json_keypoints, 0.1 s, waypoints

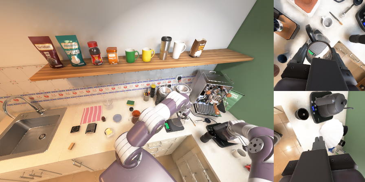R 654 -185 278, 41 -26 -87, 75 -45 49, 3. L 633 143 204, 30 0 -95, -2 -100 0, 77. Base. Head 48 42. Camera 2 62 944, 50 55 -67, 74 -67 0
{"right": {"points": [604.7, -153.5, 382.6, 645.4, -180.0, 272.2, 662.3, -190.3, 283.3]}, "left": {"points": [596.6, 143.5, 318.3, 632.0, 94.5, 203.9, 634.2, 191.7, 204.2]}, "base": [0.0, 0.0, 0.000], "head": [0.837, 0.732]}

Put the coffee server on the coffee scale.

{"right": {"points": [604.4, -153.0, 382.7, 646.3, -179.8, 273.1, 661.1, -189.1, 282.8]}, "left": {"points": [596.8, 143.4, 307.2, 632.7, 99.0, 192.9, 634.7, 186.8, 193.2]}, "base": [-0.2, 0.6, 0.001], "head": [0.830, 0.733]}
